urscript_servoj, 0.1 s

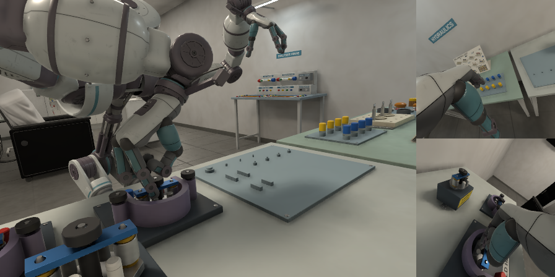R joints 152 58 -124 116 -93 110 -19, 620 -398 61, 1 0 -100, -32 -95 0, 0, tips 30 55 100, 26 58 153, 9 54 93. L joints 122 78 -43 125 90 -102 44, 538 381 347, 0 0 -100, -100 0 0, 119, tips 22 14 152, 30 -130 154, 6 -130 154. Torso joints 333. Camera 941 -677 241, -55 80 -23, 83 55 -7
servoj([2.6595, 1.0051, -2.1649, 2.0224, -1.6175, 1.9267, -0.3350]) # right
rq_move(255) # right
set_thumb([0.030, 0.055, 0.100]) # right
set_index([0.026, 0.058, 0.153]) # right
set_middle([0.009, 0.054, 0.093]) # right
servoj([2.1351, 1.3673, -0.7421, 2.1899, 1.5643, -1.7820, 0.7676]) # left
rq_move(0) # left
set_thumb([0.022, 0.014, 0.152]) # left
set_index([0.030, -0.130, 0.154]) # left
set_middle([0.006, -0.130, 0.154]) # left
set_torso([0.333])

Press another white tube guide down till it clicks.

servoj([2.6793, 1.0053, -2.1437, 2.0225, -1.5943, 1.9546, -0.3548]) # right
set_index([0.026, 0.060, 0.154]) # right
servoj([2.1363, 1.3699, -0.7402, 2.1910, 1.5671, -1.7821, 0.7671]) # left
